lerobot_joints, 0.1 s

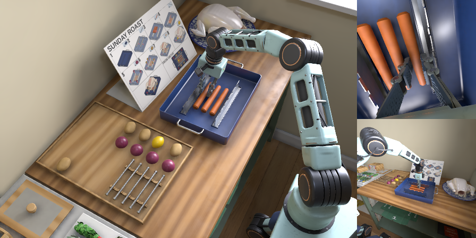R joints 56 55 34 73 -28 55 -112, 549 -367 32, 12 1 -99, 99 2 12, 21. Torso joints 352. Base. Camera 130 609 1148, 31 -55 -78, -87 -49 0
{"j1.pos": 56.4, "j2.pos": 54.6, "j3.pos": 33.9, "j4.pos": 73.1, "j5.pos": -28.0, "j6.pos": 55.1, "j7.pos": -111.7, "grip.pos": 15, "t1.pos": 351.7, "forward.pos": 0.0, "left.pos": 0.0, "turn_left.pos": 0.0}

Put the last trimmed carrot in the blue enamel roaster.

{"j1.pos": 56.3, "j2.pos": 54.6, "j3.pos": 33.8, "j4.pos": 73.0, "j5.pos": -27.9, "j6.pos": 55.1, "j7.pos": -111.4, "grip.pos": 26, "t1.pos": 351.7, "forward.pos": 0.0, "left.pos": -0.1, "turn_left.pos": 0.0}
